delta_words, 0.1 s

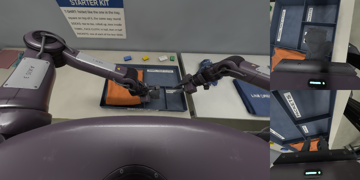R 270 541 273, -51 86 0, -14 -8 -99, 31. L 98 572 251, 43 87 22, 4 23 -97, 17. Base. Head 0 63. Camera 714, 0 89 45, 100 0 0

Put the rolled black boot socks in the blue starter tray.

R right 14 down 13 near 14 tipaway 3 ccw 5 tipleft 1 L right 16 down 27 near 4 tipaway 2 cw 3 tipleft 1 close 7 B500500500 E500500
